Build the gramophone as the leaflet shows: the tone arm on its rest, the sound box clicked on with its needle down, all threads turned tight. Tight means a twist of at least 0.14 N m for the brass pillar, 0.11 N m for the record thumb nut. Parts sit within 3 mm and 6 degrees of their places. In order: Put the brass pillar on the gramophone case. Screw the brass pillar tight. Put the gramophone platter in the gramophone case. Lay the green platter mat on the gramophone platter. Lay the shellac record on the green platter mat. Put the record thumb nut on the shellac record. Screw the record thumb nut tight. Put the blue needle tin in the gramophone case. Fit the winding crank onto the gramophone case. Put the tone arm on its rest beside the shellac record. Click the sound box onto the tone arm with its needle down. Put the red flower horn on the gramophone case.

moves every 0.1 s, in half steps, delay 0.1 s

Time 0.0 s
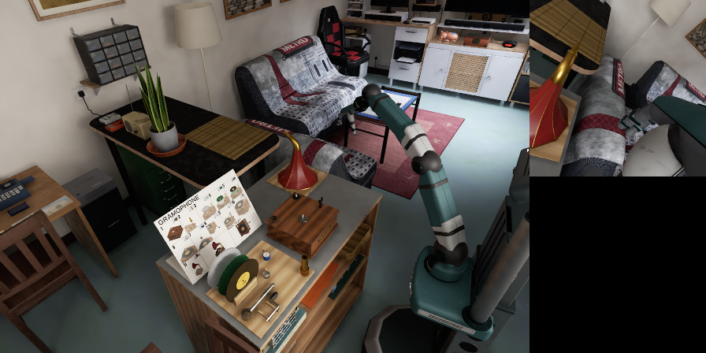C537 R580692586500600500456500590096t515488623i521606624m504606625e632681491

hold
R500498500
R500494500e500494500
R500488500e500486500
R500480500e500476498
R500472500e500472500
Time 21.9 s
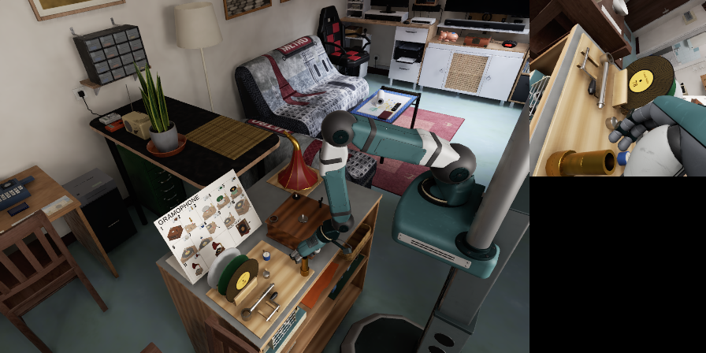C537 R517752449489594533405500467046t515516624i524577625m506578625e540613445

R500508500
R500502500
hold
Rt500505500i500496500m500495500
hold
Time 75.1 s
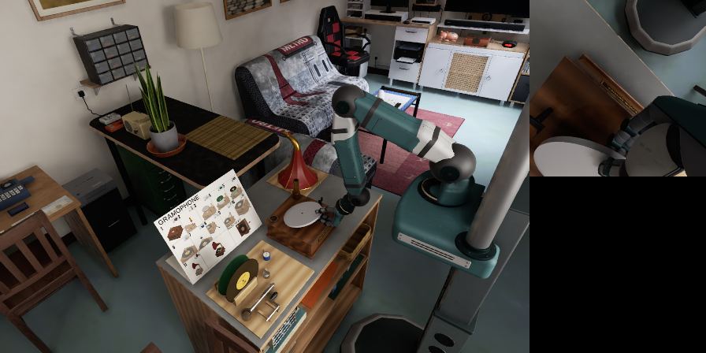C537 R536739493424531557520595474002t517537624i524554626m510555625e552609477

R502514498498500498500
R502516498498500496500
R502514498498500494500
R500512500495500492500
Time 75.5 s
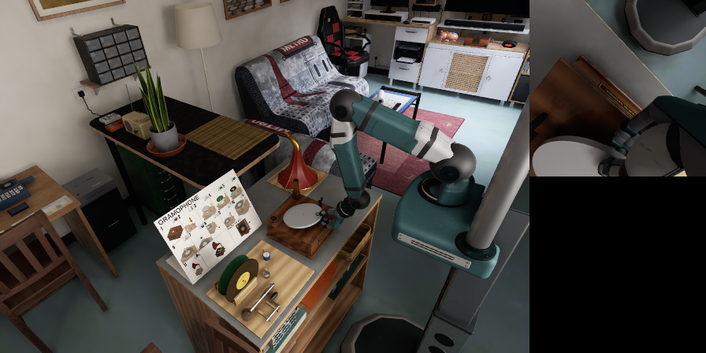C537 R537743493424532556520594473002t518538624i524554626m510555624e551612478

R500508500493500489500
R500506500491500485500
R500504500491500483500t504527488i496484493m495486492
R500502500493500489500
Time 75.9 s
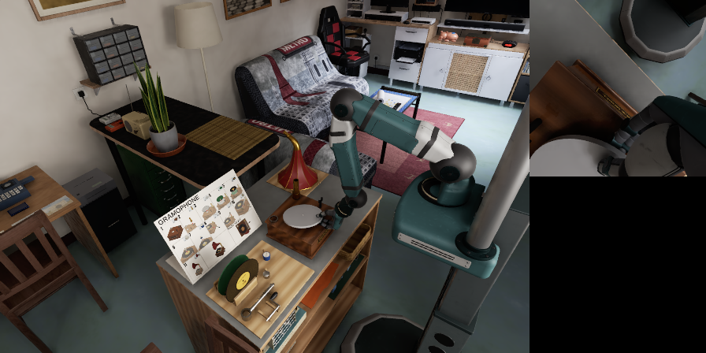C537 R537745493426540555527591470002t519538624i525555626m510555625e552610478

hold
Rt504526488i495483492m504489495
hold
Rt502523490i495485493m504490495
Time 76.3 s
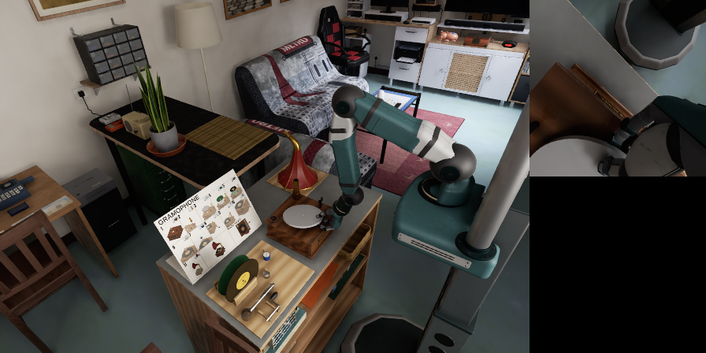C537 R537745493428545553531589467002t519539624i526556626m502555625e552608477

R502502498498500498500t500516494i496488495m500491496
R506502498498502496500t500511496i496490496m499493496
R512500495496502494500t500508498i498491497m499494497
R517500493495500492500t500506498i498493497m500495497
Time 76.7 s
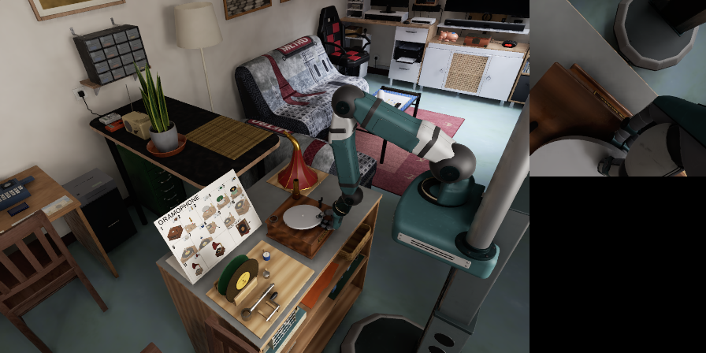C537 R537746492429546553532589467003t518538624i525556626m506556626e552608477

R521500490495500492500t500506498i499494498m500496498
R521500490495500492500i499495498
R521502490493502491500t500507498i499497499m499498499
R519504490493502491500t501505499i499498499m500498499
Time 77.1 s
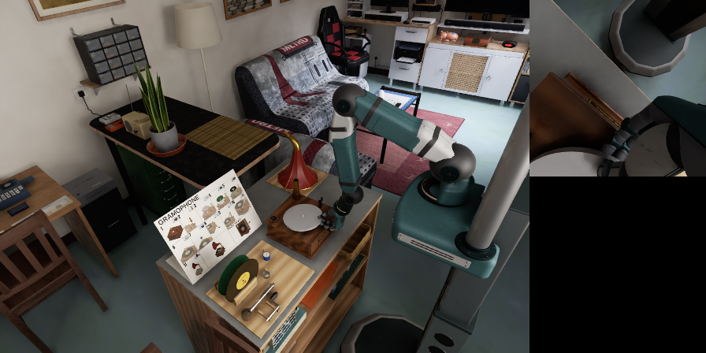C537 R540746491432551552537586464005t516535625i524554625m507556626e553607477

R513502493495500492500t500498501i500503501m500499500
R512500495498500494500t499494501i501507501m500504501
R512498495498500496500
R514496495t499495500i500506500m500505500
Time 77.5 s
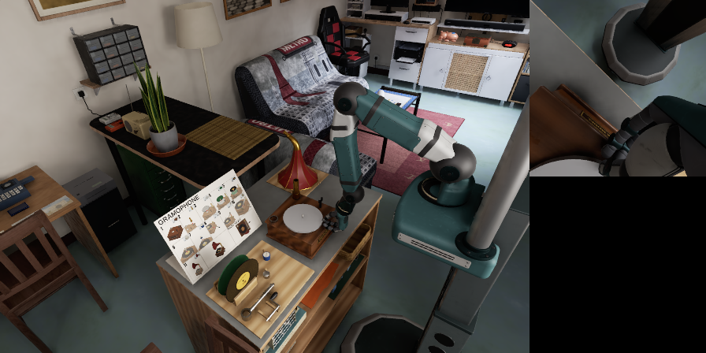C537 R543747489435557550541582461003t516537624i524555625m506556625e554606477

R512496495
R510496495i500503500m500503500
R508496497
R506498498i500501500
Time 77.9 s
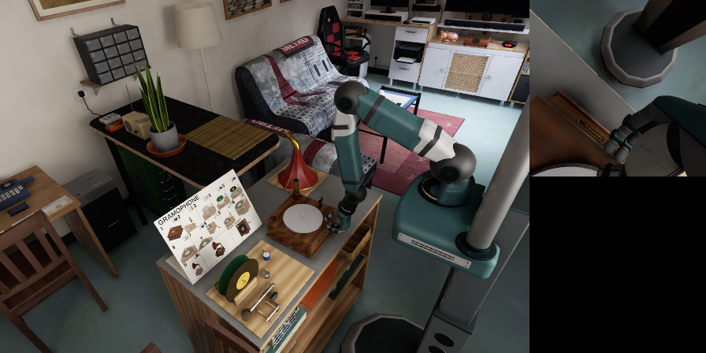C537 R546746488435558550542582460013t516533624i524561625m506561625e554605477

hold
hold
hold
R500496500496514504500
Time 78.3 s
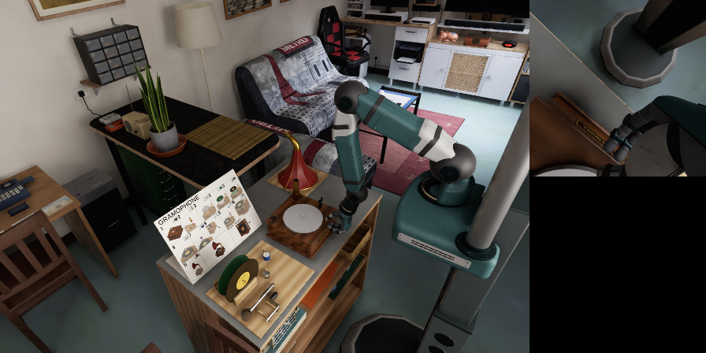C537 R547746488435558550542582460014t516532624i524562625m506562625e554605477

R498492498493528509500t500499500i500501500m500501500
R494484495487550517500
R485480489482566524500
R468482481478570526500
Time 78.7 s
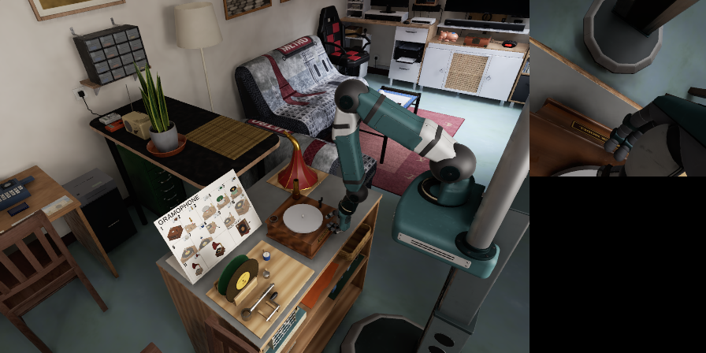C537 R546744488445556562522581446016t516532624i524562625m506562626e554603476

R446486472474566526500t500499500
R421488462470562527500
R402490452466564527500i500501500m500501500
R389488447462566527500
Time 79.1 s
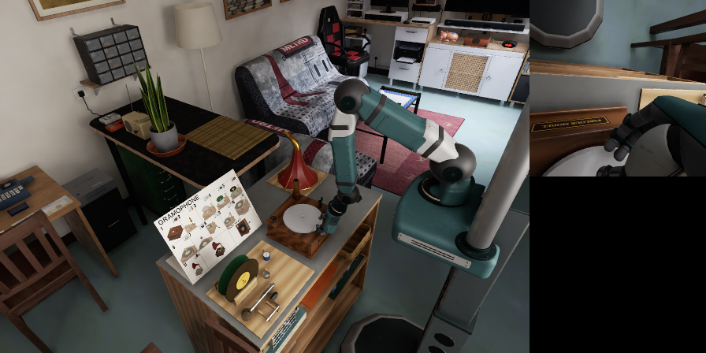C537 R534741482467561572477569431017t515531624i524563625m506563626e552600467

R385488445458570528500t500499500
R385488445454574528500
R385488445452576528500i500501500m500501500
R387488447448576526500
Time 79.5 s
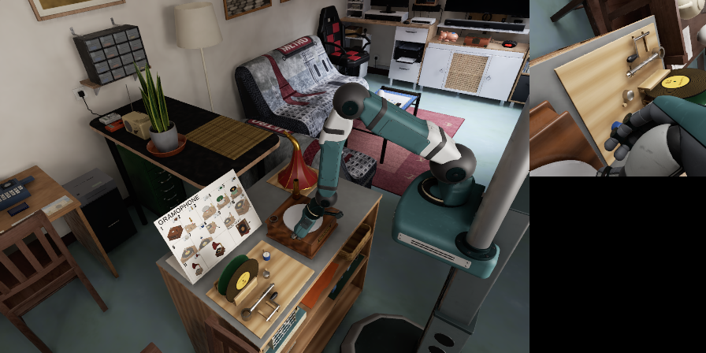C537 R512739472490578562431539439019t515530624i524564625m506564626e549598456

R389490449446576527500t500499500
R392490453444576527500
R396488454440578527500i500501500m500501500
R404488458438576525500
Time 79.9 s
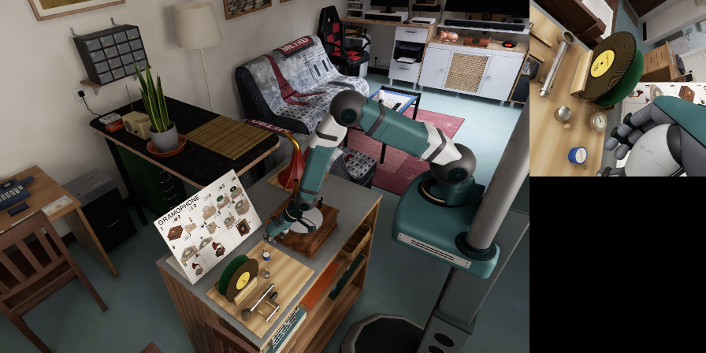C537 R489737462500595530403507478020t515529624i524564625m506564626e546601451

R413490463438574525500t500499500
R419490467436572523500
R423492470434570524500
R432494474438564521500
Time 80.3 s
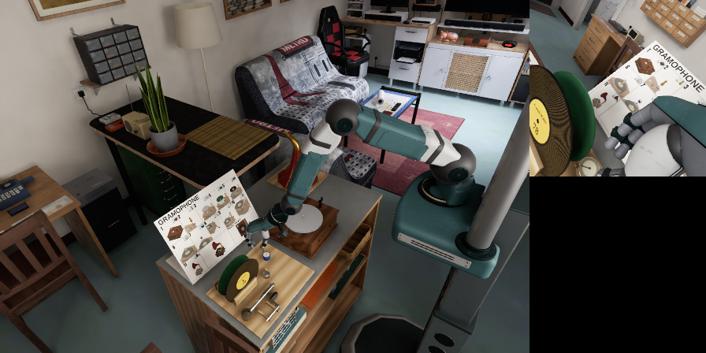C537 R471735453488599488406492532022t515528624i524565625m506565626e543606448

R442496477445554519500
R460496483461538513500
R475498490475522510500
R490498495488510505500
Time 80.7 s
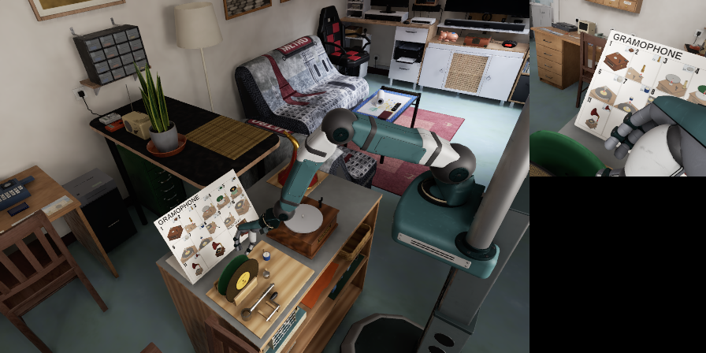C537 R459734447469587463423499564022t515528624i524565625m506565626e540611447

R498500500496504502500
hold
hold
R498504498
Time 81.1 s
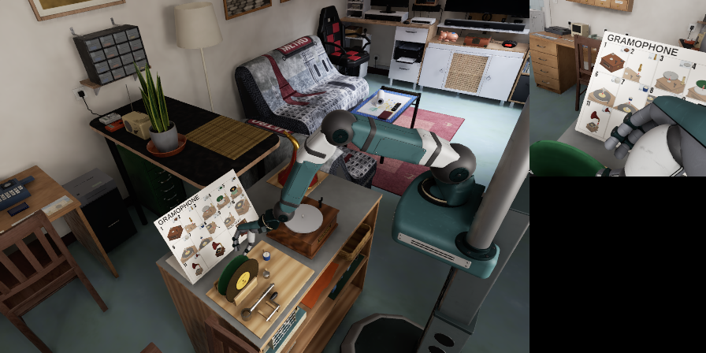C537 R458734447466585461425500566022t515528624i524565625m506565626e540613446

R496510494500498500500
R493520491
R491526489500498500500
R493522491500498500500
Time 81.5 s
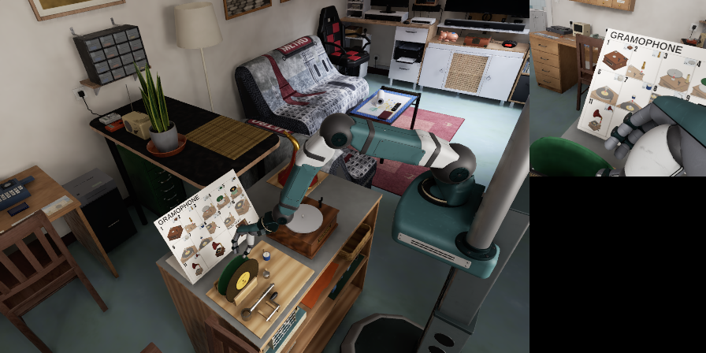C537 R457737446466585461424500565022t515528624i524565625m506565626e539615446

R496514494
R498506496
hold
R500500500
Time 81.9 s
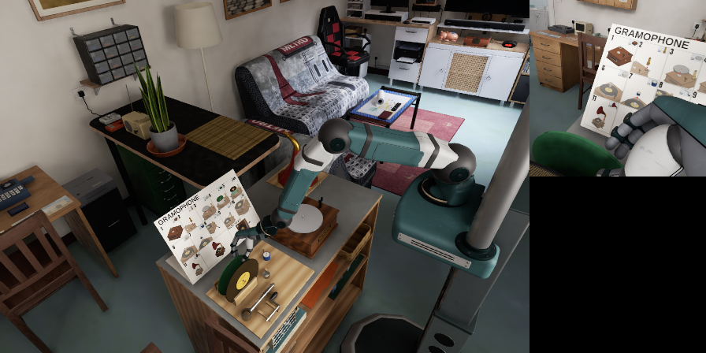C537 R456740444466585460424500565022t515528624i524565625m506565626e538618445

Rt500505500i500495500m500494500
hold
Rt500505500i500495500m500494500
Rt500505500i500495500m500494500
Rt500504500i500495500m500494500
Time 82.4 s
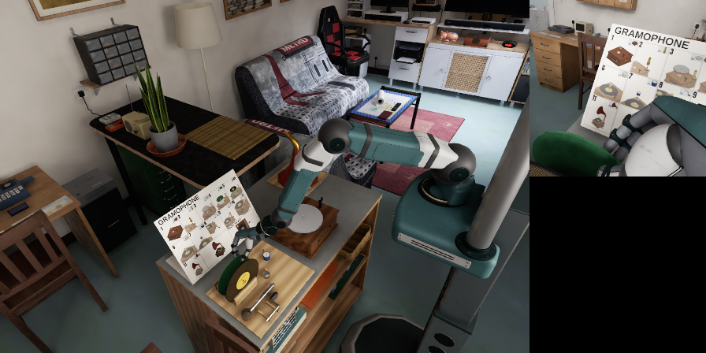C537 R456740445466585460424500565012t515533624i524561625m506560626e538618445

Rt500505500i500494500m500494500
Rt500505500i500494500m500495500
Rt500505500i500494500
Rt500506498i499497499m500496498
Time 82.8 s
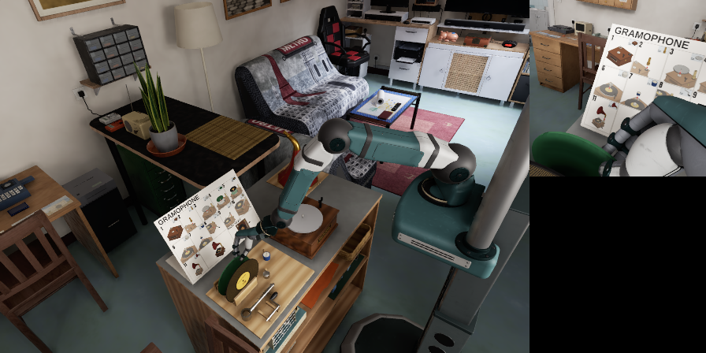C537 R456740445466585460424500565001t515537625i524554626m506553626e538618445

Rt502518492i497492496m499490494
Rt504529485i496487493m498485491
Rt504531483i496486492m498485490
Rt504531484i497485493m497484490
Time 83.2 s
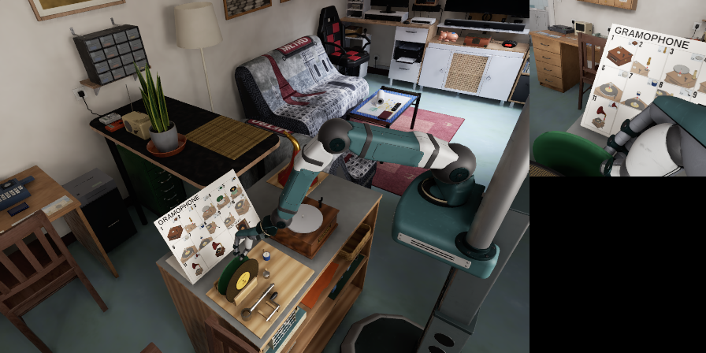C537 R456740445466585460424500565000t515539624i523552625m507552625e538618445

hold
Rm497484491
Ri492488494
hold
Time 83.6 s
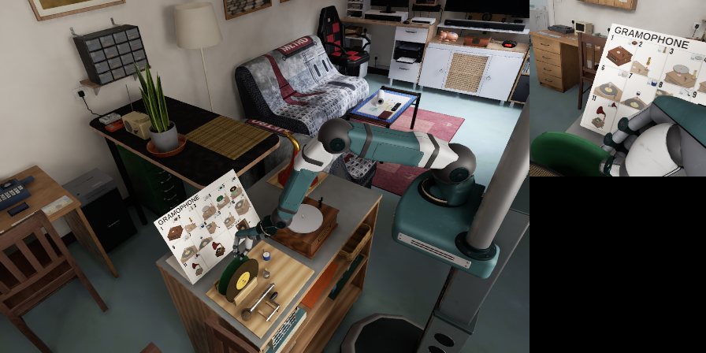C537 R456740445466585460424500565000t517539624i528550625m508551625e538618445

hold
hold
hold
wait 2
R502490498
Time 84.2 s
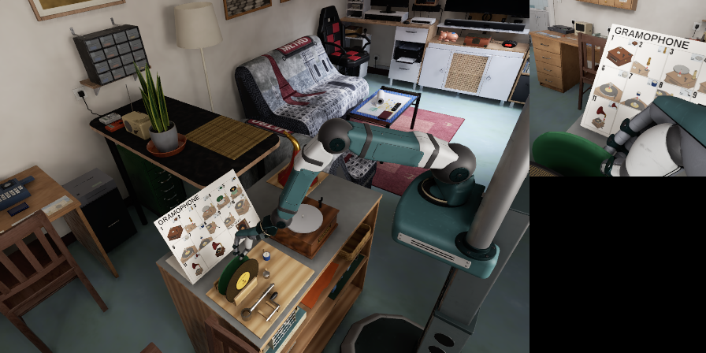C537 R456740445466585460424500565000t515540624i524552625m507552625e538618445

R502480498
R500462500
R502448502
R509440509500502498500
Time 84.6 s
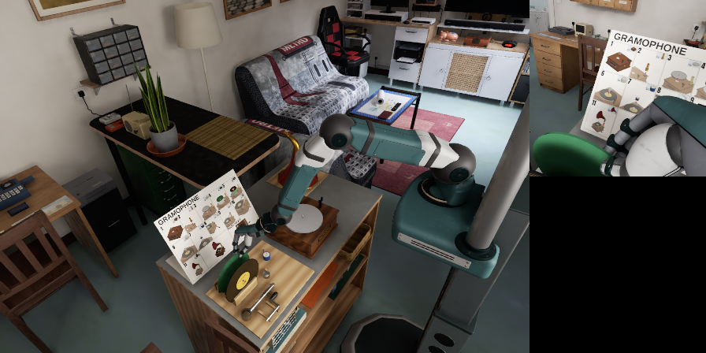C537 R456734445466585460424500565000t515540624i524552625m507552625e539615445

R520438518500504496500
R535442535499506492500
R550448550499510490500
R561454563497512488500
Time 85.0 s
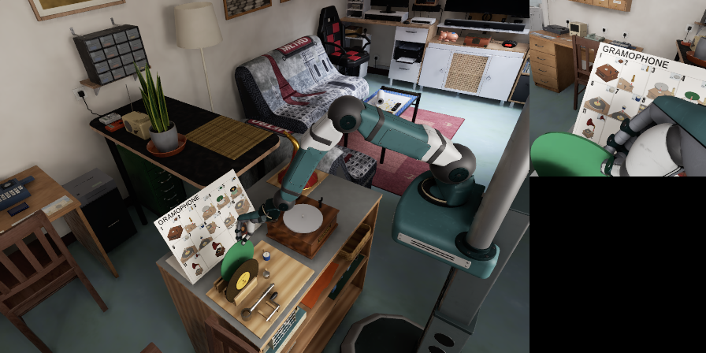C537 R462722450468587461426503567000t515540624i524552625m507551625e544603447

R566454569497514486500
R570456572497516484500
R572456574497518486500
R570462570493522489500
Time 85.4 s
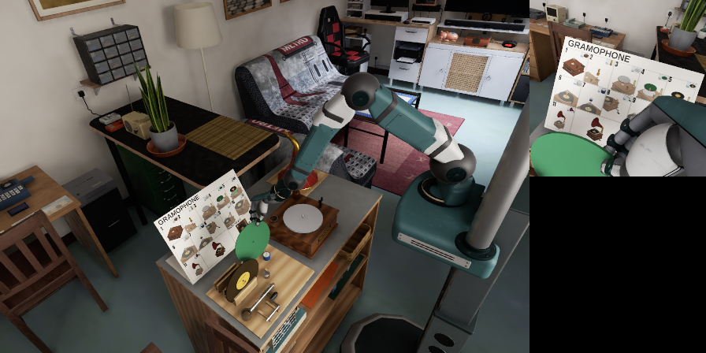C537 R476713464472588463435511575000t515540624i524552625m507551625e554590452

R570468564487528489500
R566482551479538494500
R565496539472548498500
R564512527466558503500
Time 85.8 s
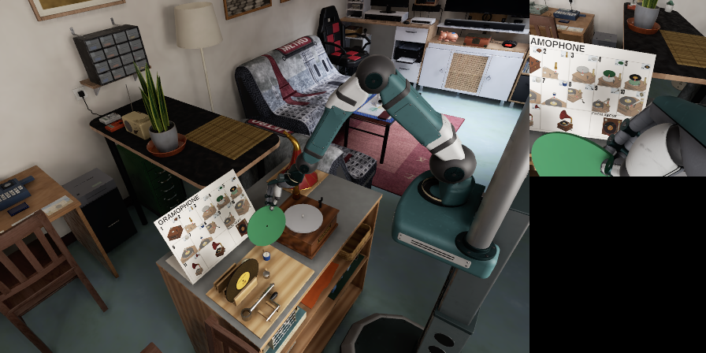C537 R490707475467586460454523586000t515540624i524552625m507551625e563581457

R562518519462564507500
R561522513460568507500
R561522511460568507500
R561522509463568509500
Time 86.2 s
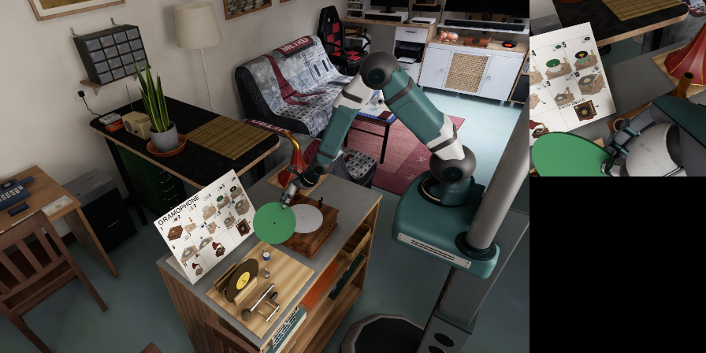C537 R502710479444572459495546589000t515540624i524552625m507551625e566580460

R559522509465568509500
R561522507465568509500
R559522505465566509500
R557526505469564511500
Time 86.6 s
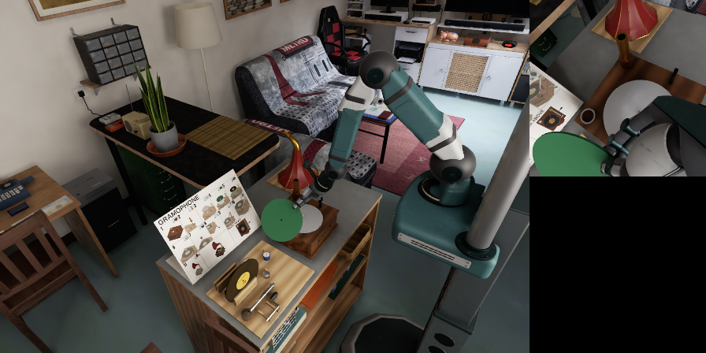C537 R513714481423558475530568567000t515540624i524552625m507551625e567580462

R553532508471562514500
R549538512478556522500
R545546514484550527500
R544552516487546531500
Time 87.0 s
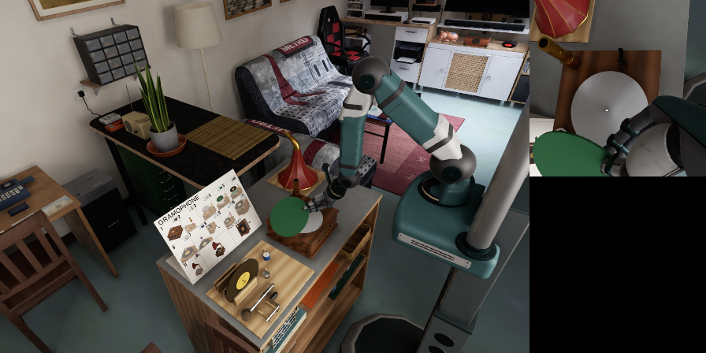C537 R524721483411545502542583537000t515540624i524552625m507551625e563585466

R542558519489544535500
R542558519489542537500
R540558519489538537500
R536552517491534535500
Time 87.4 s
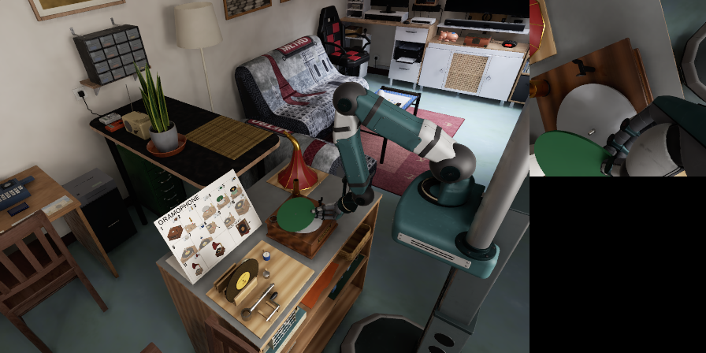C537 R532732488407523528528594518000t515540624i524552625m507551625e553605475

R531544515493528531500t505531485m497483490
R523530510494520523500
R515518507495512514500
R506508503
